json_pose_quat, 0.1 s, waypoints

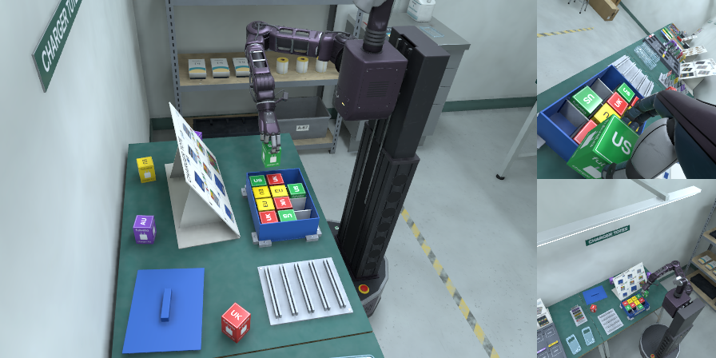R 366 65 186, 1 1 -100, -7 100 1, 46, tips 13 8 104, 20 66 105, 6 67 105, -8 36 47, -18 35 43. Base. Camera 650 1153 998, -19 -74 -65, -98 20 6
{"arm": {"position": [0.366, 0.065, 0.186], "rotation": [0.004, -0.035, 0.999, 0.007], "gripper": 0.046, "thumb": [0.013, 0.008, 0.104], "index": [0.020, 0.066, 0.105], "middle": [0.006, 0.067, 0.105], "ring": [-0.008, 0.036, 0.047], "little": [-0.018, 0.035, 0.043]}, "base": [0.000, 0.000, 0.000]}

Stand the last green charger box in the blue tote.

{"arm": {"position": [0.337, 0.122, 0.186], "rotation": [0.000, -0.042, 0.999, 0.010], "gripper": 0.032, "thumb": [0.014, 0.033, 0.101], "index": [0.019, 0.053, 0.103], "middle": [0.005, 0.054, 0.102]}}
